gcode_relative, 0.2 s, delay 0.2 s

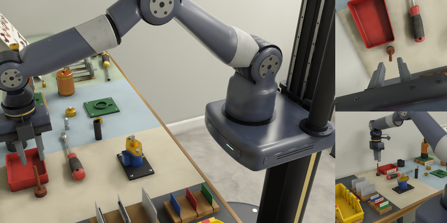R 685 12 981, -1 0 -100, -100 -1 1, 30. Base. Camera 667 758 1519, -35 -78 -52, -91 40 0

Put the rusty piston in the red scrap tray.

G91 G1 X0.5 Y0.2 Z-6.8
